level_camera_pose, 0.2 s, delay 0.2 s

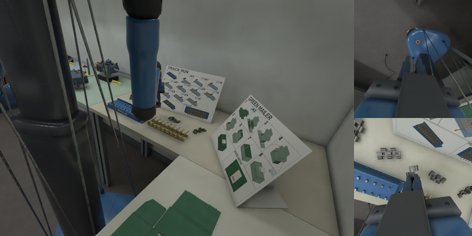R -78 447 979, 11 98 19, 99 -12 4, 7. L -530 459 753, 0 100 0, 100 0 -8, 17. Base. Camera 547, 5 49 87, 100 -9 0
R481612495511598519599488504007 L368615438500600500600500492017 B500500500

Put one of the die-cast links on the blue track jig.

R458612501501600504568496573000
